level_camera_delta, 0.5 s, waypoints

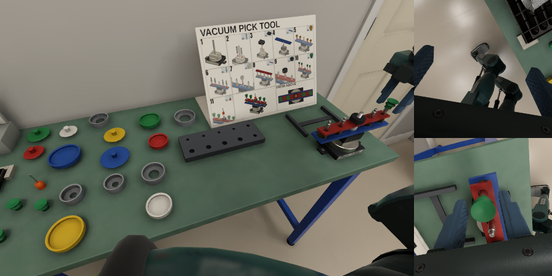R 492 319 447, 0 100 2, 32 2 -95, 37. L -524 235 -18, -1 100 1, 46 0 89, 110. Base. Head -18 45. Camera 452, 0 71 71, 100 0 0

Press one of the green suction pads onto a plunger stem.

R499527500497498501500 L500500500 B500500500 E500500
